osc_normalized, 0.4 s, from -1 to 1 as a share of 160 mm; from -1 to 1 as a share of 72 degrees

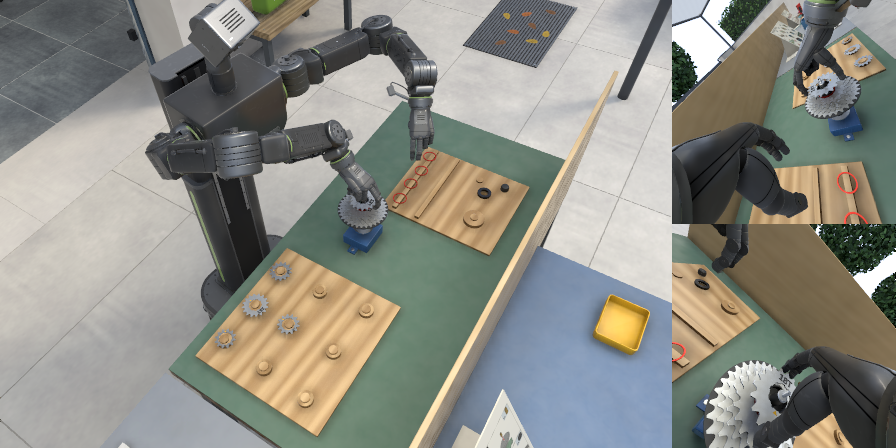R 440 98 171, 3 -3 -100, 99 12 2, 73, tips 13 -4 105, 20 81 105, 5 82 105, -9 35 51, -18 33 46. L 453 297 212, 0 0 -100, -67 75 0, 49, tips 12 -8 104, 20 -70 105, 5 -70 105, -8 -34 55, -18 -33 50. Base. Camera 1067 -626 1259, -45 44 -78, 74 67 -4

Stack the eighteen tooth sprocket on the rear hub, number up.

[0.004, -0.002, -0.015, 0.005, 0.002, 0.000, -0.44, 0.000, 0.000, 0.000, 0.000, 0.000, 0.000, 0.000, 0.000, 0.000, 0.000, 0.000, 0.000, 0.000, 0.000, 0.000, 0.000, 0.000, 0.000, 0.000, 0.000, 0.000, -0.23, 0.000, 0.000, 0.000, 0.000, 0.000, 0.000, 0.000, 0.000, 0.000, 0.000, 0.000, 0.000, 0.000, 0.000, 0.000, 0.000, 0.000, 0.000]
